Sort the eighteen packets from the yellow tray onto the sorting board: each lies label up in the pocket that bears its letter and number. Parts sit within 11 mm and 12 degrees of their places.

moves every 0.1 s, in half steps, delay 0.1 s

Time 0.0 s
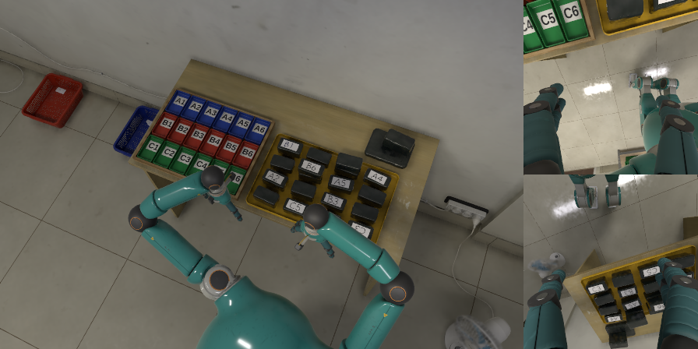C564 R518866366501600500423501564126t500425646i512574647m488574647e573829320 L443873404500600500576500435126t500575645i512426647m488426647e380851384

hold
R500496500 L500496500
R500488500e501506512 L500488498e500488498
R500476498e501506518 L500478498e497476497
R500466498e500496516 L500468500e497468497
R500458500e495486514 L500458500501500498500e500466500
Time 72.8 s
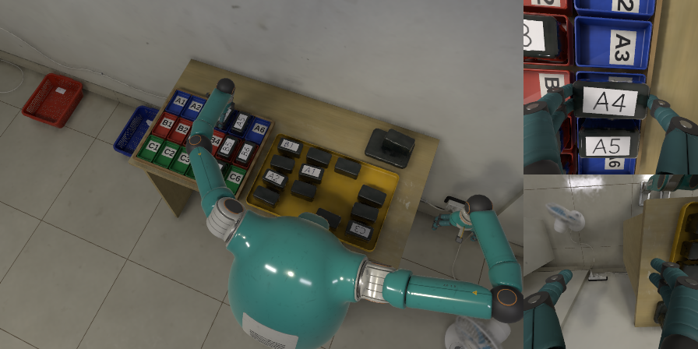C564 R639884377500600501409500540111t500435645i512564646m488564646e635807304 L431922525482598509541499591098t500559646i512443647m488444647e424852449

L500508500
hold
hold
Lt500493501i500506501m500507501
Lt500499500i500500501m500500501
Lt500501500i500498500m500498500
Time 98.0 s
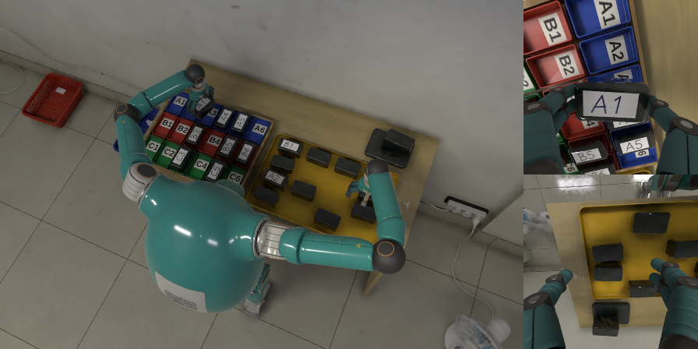C564 R569884410500600501409500540111t500435645i512564646m488564646e565807336 L406905533490599508566500575092t500556646i512447647m488447647e354848482

L396502571501468502500
L412502559501474502500
L433500545503480501500
L459498527502488499500
L480498513
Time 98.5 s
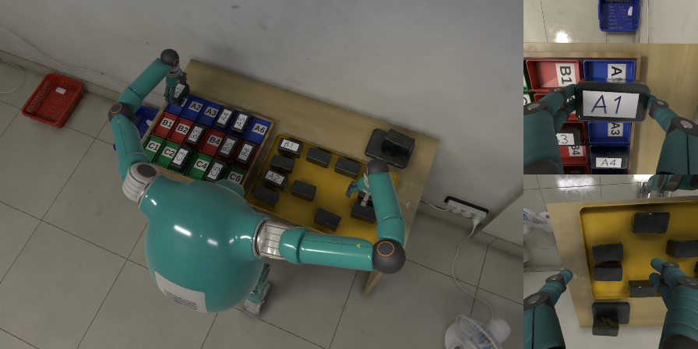C564 R569884410500600501409500540111t500435645i512564646m488564646e565807336 L380906550488599505544501590092t500556646i512447647m488447647e352845482

L494500505501498502500
hold
hold
hold
hold
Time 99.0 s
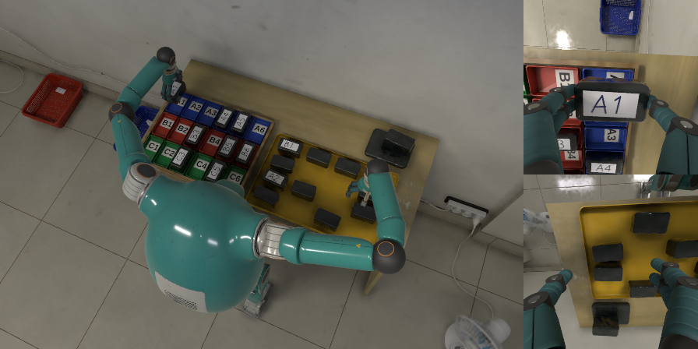C564 R569884410500600501409500540111t500435645i512564646m488564646e565807336 L378906552488599505541500591092t500556646i512447647m488447647e352845482

L496514495
L490530491501500497500
L490552491
L496566495
L499560498
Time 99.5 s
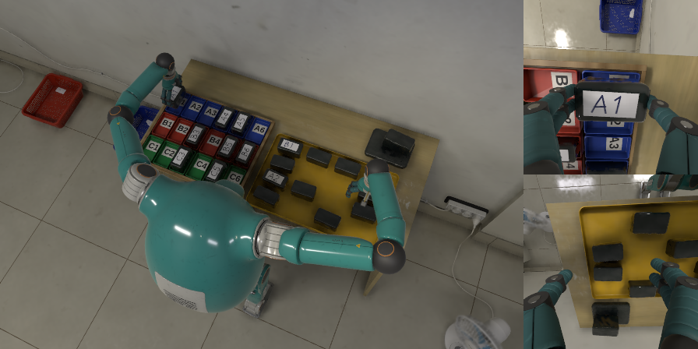C564 R569884410500600501409500540111t500435645i512564646m488564646e565807336 L376914550489599506541499591092t500556646i512447647m488447647e350848480

L500542500
L501520502
L502510499
hold
L500504500500500500500
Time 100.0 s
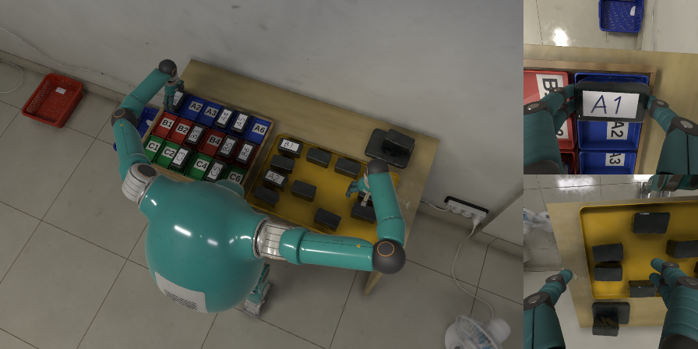C564 R569884410500600501409500540111t500435645i512564646m488564646e565807336 L376922550489599506542499591092t500557646i512447647m488447647e352852480

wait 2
L499502498t500489501i500508501m500509501
Lt500496500i500503500m500503500
Lt500501500i500499500m500499500
L502498499t500502500i500498500m500498500
L502482499t500503500i500497500m500497500
L505462496500502500500t500504500i500496500m500496500
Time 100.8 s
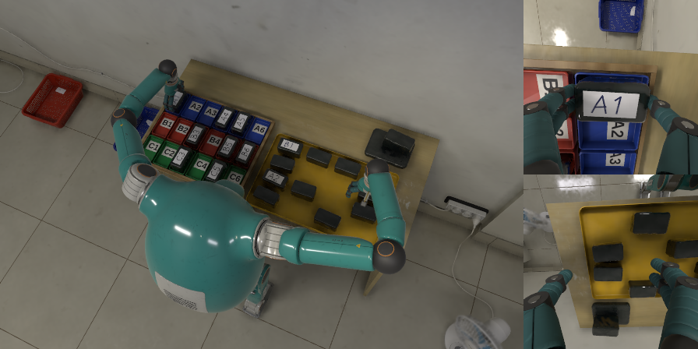C564 R569884410500600501409500540111t500435645i512564646m488564646e565807336 L376922550488599506542499591096t500559645i512446647m488446647e352852480

L519452483500508500500t500507500i500491500m500491500
L535458465498516501500t500505500
L559474445497526499500i500495500
L579492427497536499500e487508490
L591500414496542500500e498516495
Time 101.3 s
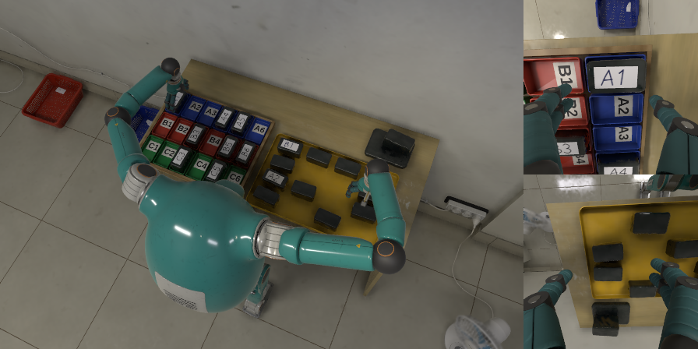C564 R569884410500600501409500540111t500435645i512564646m488564646e565807336 L384912543489599507552500585111t500565645i512437647m488437647e347848479

L595500409496542500500t500499500
L599502408495544498500
L600500410495544498500
L600500410496544500500
L600500410496544500500
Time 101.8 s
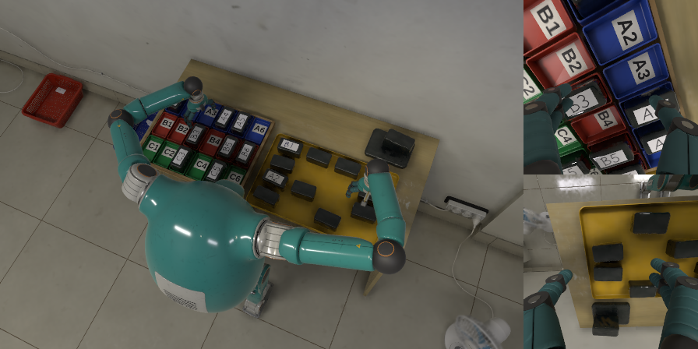C564 R569884410500600501409500540111t500435645i512564646m488564646e565808336 L411912519493600507582502557111t500564645i512437647m488437647e350852479

L600500410495544498500
L600500410495544498500
L598500410496544500500
L601500411496544500500
L599500412496542500500
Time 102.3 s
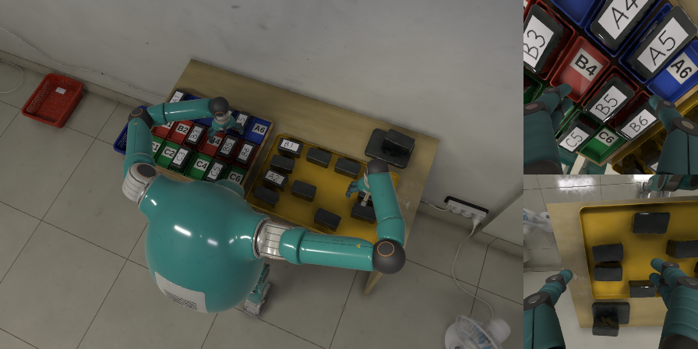C564 R569884410500600501409500540111t500435645i512564646m488564646e565808336 L439912494496600505598503518111t500564645i512437647m488437647e368858483

L598500410495544498500
L598500410495544498500
L598500410495544498500
L597500413497542499500
L594500416497540499500
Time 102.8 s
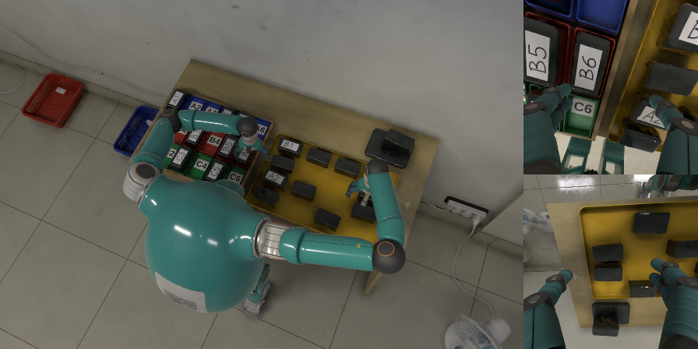C564 R569884410500600501409500540111t500435645i512564646m488564646e565808336 L467912469499600502597502476111t500564645i512437647m488437647e396861482

L578500430497534497500
L558500448497526497500e560504473
L534500469497516499500
L516500486
hold
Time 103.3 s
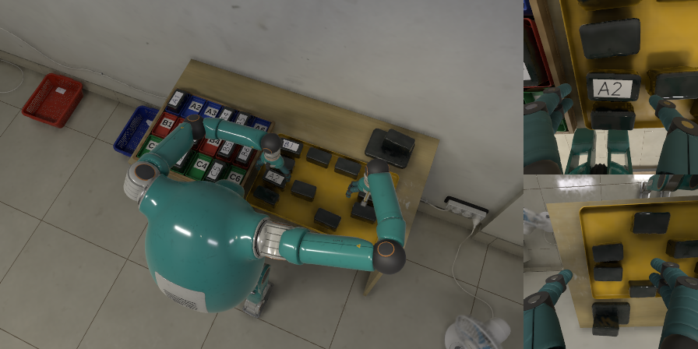C564 R569884410500600501409500540111t500435645i512564646m488564646e565808336 L486912453499600500587501450111t500564645i512437647m488437647e417861475

hold
hold
hold
hold
L500510500502498499500
L502524499502494499500
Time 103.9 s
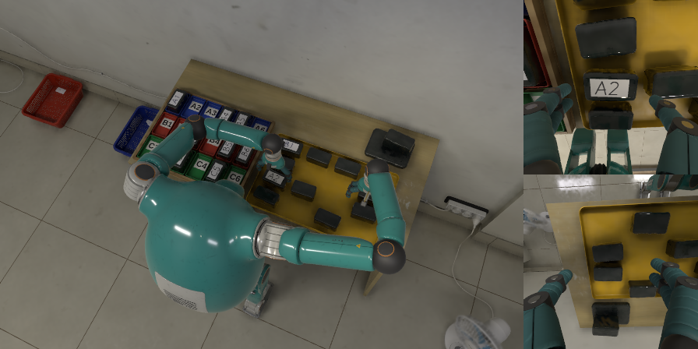C564 R569884410500600501409500540111t500435645i512564646m488564646e565808336 L487913452500600500587500450111t500564645i512437647m488437647e417861475

L503544501500494500500
L501556502
L500548500
L500530500
L500514500
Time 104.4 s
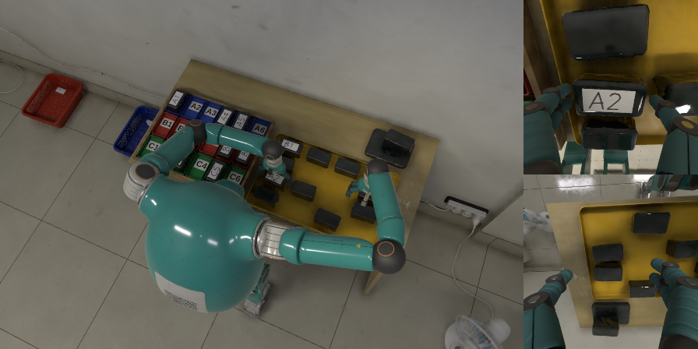C564 R569884410500600501409500540111t500435645i512564646m488564646e565808336 L487924452500600500588500452111t500564645i512437647m488437647e416866473

hold
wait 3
L500502500t500492500i500508500m500508500
L500504500t500488500i500511500m500512500
Lt500489500i500511500m500512500
Lt500493500i500511500m500512500
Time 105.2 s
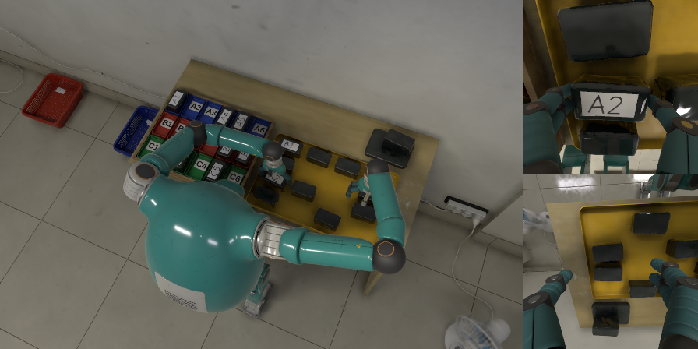C564 R569884410500600501409500540111t500435645i512564646m488564646e565808336 L487926452500600500588500452096t500557645i512444647m488444647e416867473

Lt500502501i500501500m500501500
Lt500495502i500504501m500504501
Lt500488502i500507501m500507501
L500498500t500487501i500508501m500508501
L498482501t500484500i500512500m500512500
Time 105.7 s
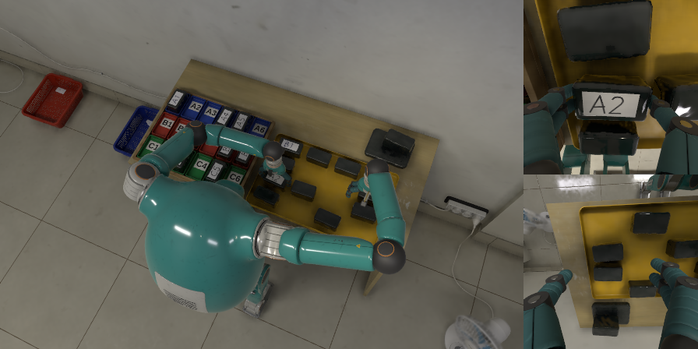C564 R569884410500600501409500540111t500435645i512564646m488564646e565808336 L487926452500600500588500452095t500558646i512446647m488446647e416867473

L497458503500498500500
L490430511500494500500t500486500
L476416524500488500500
L452434545500476500500e453464536
L431462566500466500500e427466542
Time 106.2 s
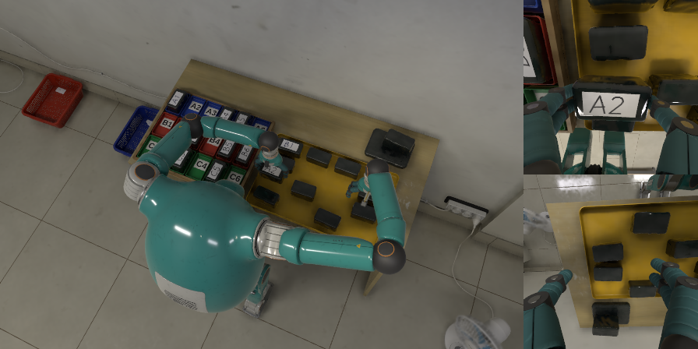C564 R569884410500600501409500540111t500435645i512564646m488564646e565807336 L483910456501600500591500459094t500557646i512446647m488446647e414860477

L416484581500458500500
L409494591498452501500
L404500593498450501500
L404498595500450500500
L404498595500450500500
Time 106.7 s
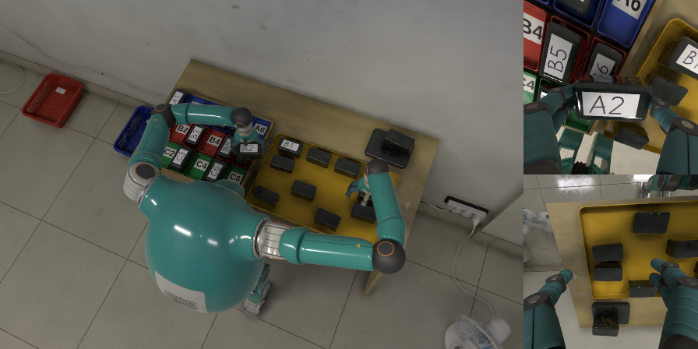C564 R569884410500600501409500540111t500435645i512564646m488564646e565807336 L459907480501600500600499501094t500557646i512446647m488446647e388855485

L406498594500452500500
L406500594501452502500
L404500595499450503500
L406498594500450500500
L406498594500452500500
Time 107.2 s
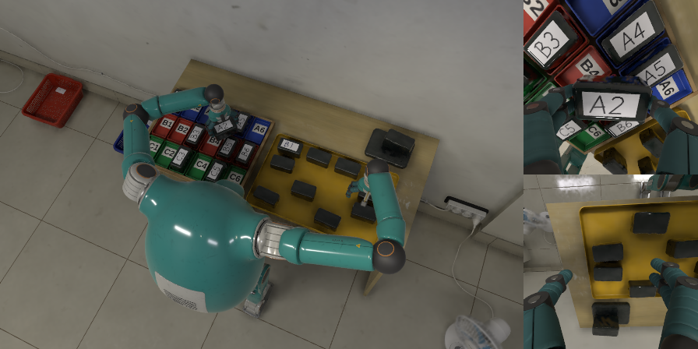C564 R569884410500600501409500540111t500435645i512564646m488564646e565807336 L432907506500600500588500547094t500557646i512446647m488446647e363851484

L404498595500452500500
L406498594500450500500
L408498594500452500500
L413500589501454502500
L428500574503462501500
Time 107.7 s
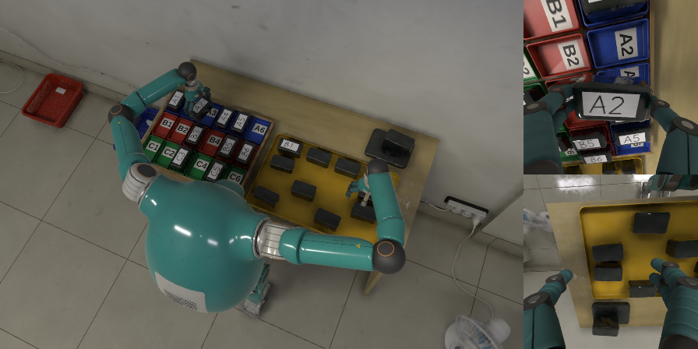C564 R569884410500600501409500540111t500435645i512564646m488564646e565807336 L405906531500600499558500582094t500557646i512446647m488446647e351847481

L446498555502472499500
L468498532500484500500
L487498515501494502500
hold
hold
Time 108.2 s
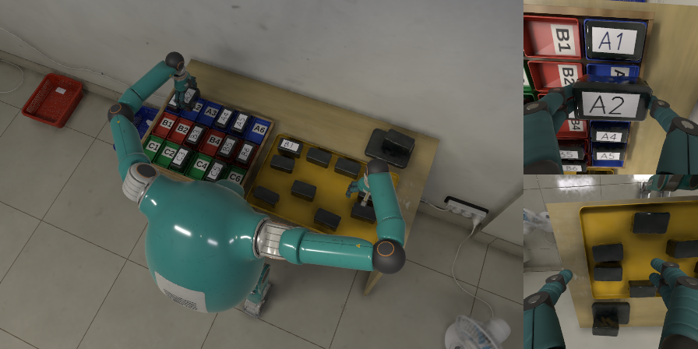C564 R569884410500600501409500540111t500435645i512564646m488564646e565807336 L394906542500600500542500591094t500557646i512446647m488446647e351846481

hold
hold
hold
L501514502
L500530504499498498500
L502554504
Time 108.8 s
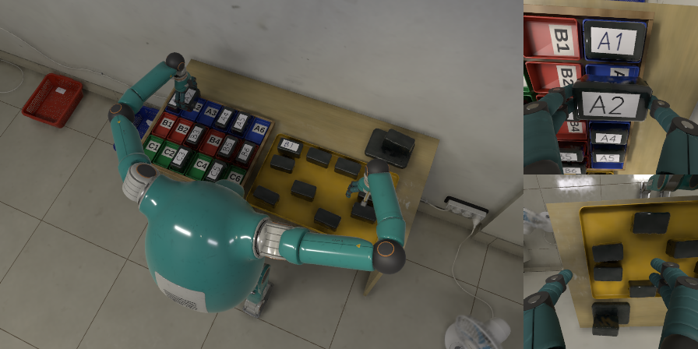C564 R569884410500600501409500540111t500435645i512564646m488564646e565807336 L394908542500600500542500591094t500557646i512446647m488446647e351846481

L502568504
L501562502
L501542502
L500522500
L502510499
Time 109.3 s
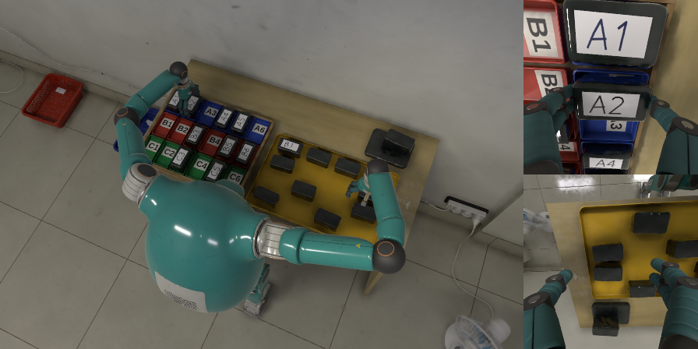C564 R569884410500600501409500540111t500435645i512564646m488564646e565807336 L394923543500600500541500591094t500557646i512446647m488446647e354853481

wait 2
Lt500489501i500509501m500508501
L500500500t500496500i500503500m500503500
Lt500501500i500499500m500499500
L500496500t500502500i500498500m500498500
L499480498t500503500i500497500m500497500
L505462496500502500500t500504500i500496500m500496500
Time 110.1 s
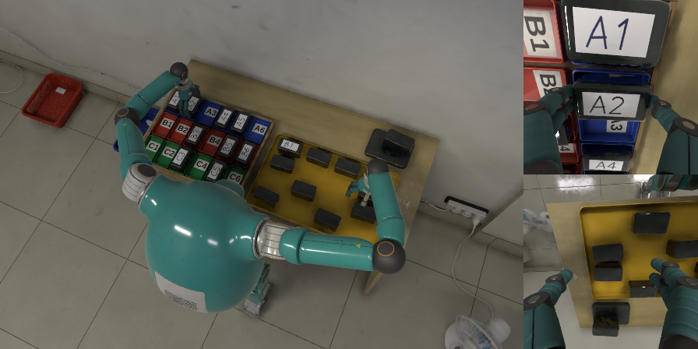C564 R569884410500600501409500540111t500435645i512564646m488564646e565807336 L394922542500600500541500591098t500560645i512445646m488445647e355853481

L523454488500510500500t500506500i500492500m500492500
L542458477500518500500t500504500
L571472464500530500500
L596490451500540500500
L612500441500546500500t500499500
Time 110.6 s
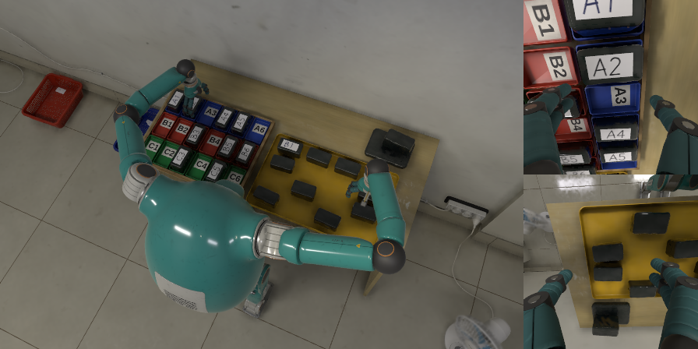C564 R569884410500600501409500540111t500435645i512564646m488564646e565807336 L407913536500600500557500582112t500565645i512437647m488437647e355849482

L619500438500550500500
L619500438500550500500
L621498437500550500500
L619498438500550500500
L620500440500550500500
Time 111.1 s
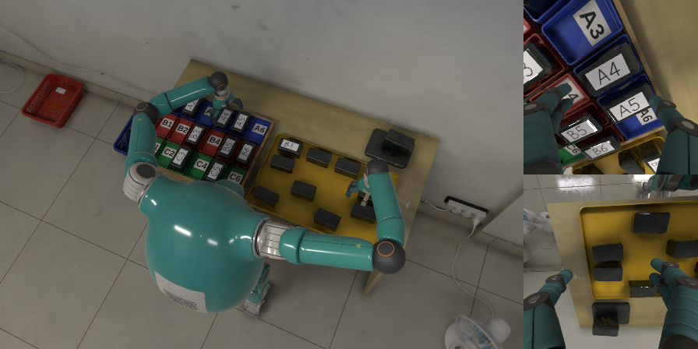C564 R569884410500600501409500540111t500435645i512564646m488564646e565807336 L440913520500600500588500548111t500565645i512437647m488437647e372852486

L622500439500550500500
L619498438502550499500
L619498438502550499500e602504483
L617500439500550500500
L619500438500550500500
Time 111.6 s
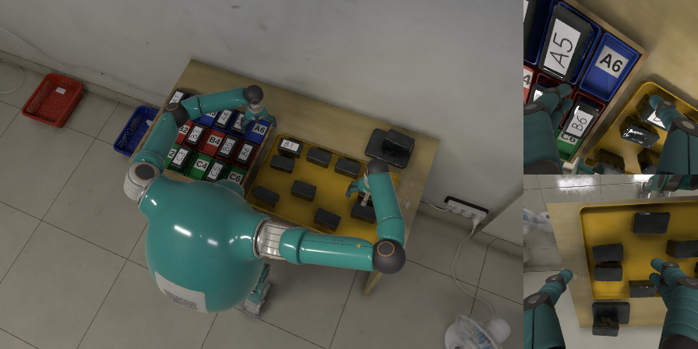C564 R569883410500600501409500540111t500435645i512564646m488564646e565808336 L474912503500600500600500501111t500565645i512437647m488437647e399853484

L618500441501548497500
L604500447501542497500
L583500456500534500500
L558498472500524500500
L533500485502514499500
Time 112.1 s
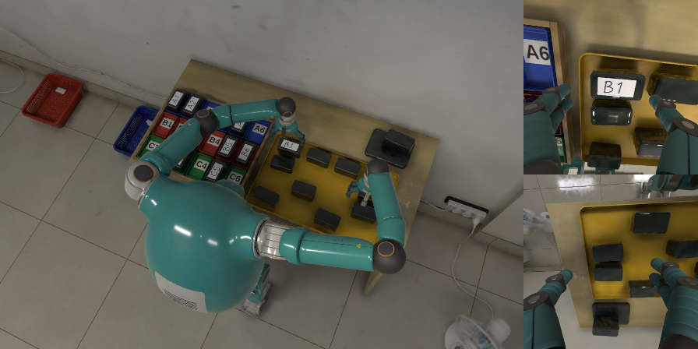C564 R569884410500600501409500540111t500435645i512564646m488564646e565808336 L501912489499600500593500462111t500565645i512437647m488437647e428849473

L513500494
hold
hold
hold
hold
L495512504499494498500
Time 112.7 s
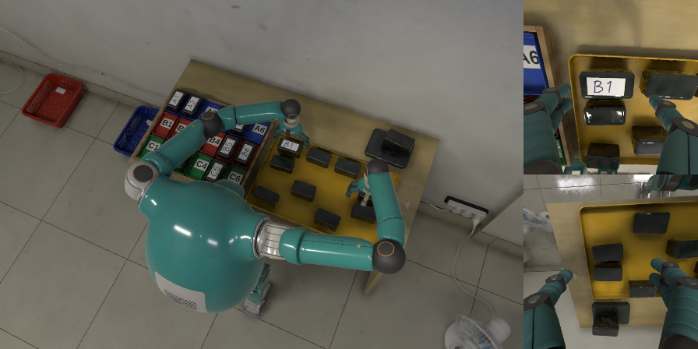C564 R569884410500600501409500540111t500435645i512564646m488564646e565808336 L504912488500600500591500458111t500565645i512437647m488437647e432848470

L494528507497490499500
L494546507498492501500
L499556503500494500500
L501550502
L500534500
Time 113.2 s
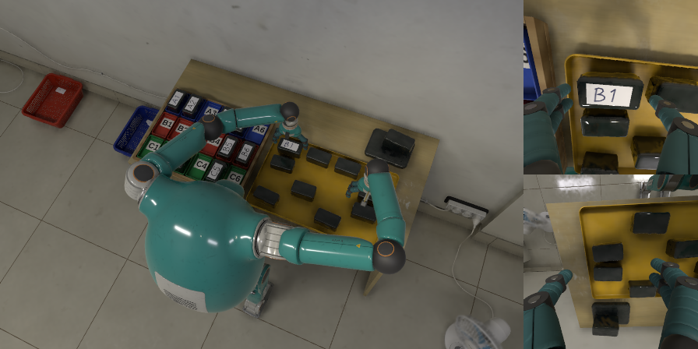C564 R569884410500600501409500540111t500435645i512564646m488564646e565808336 L503922489500600499593500464111t500565645i512437647m488437647e432853469

L498516501
hold
hold
hold
hold
R507526501 L502502499t500491500i500508500m500508500
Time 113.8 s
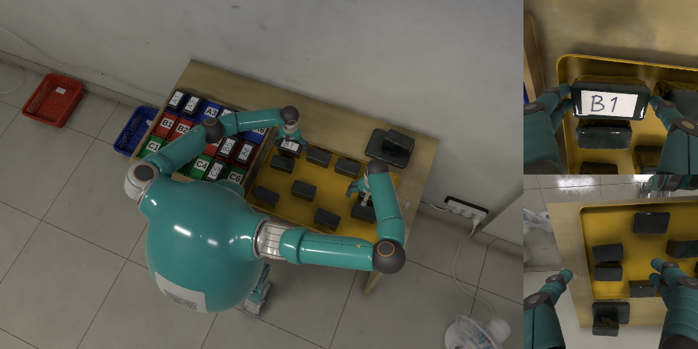C564 R569884410500600501409500540111t500435645i512564646m488564646e565808336 L503926489500600500593500464111t500565645i512437647m488437647e433855467

R515558500 L502504499t500488500i500512500m500512500
R522600499498502501500 Lt500489500i500512500m500512500
R524626500 Lt500498501i500501500m500500501
R515606500 Li500502501m500502501
R506564499 Lt500491502i500506501m500507501
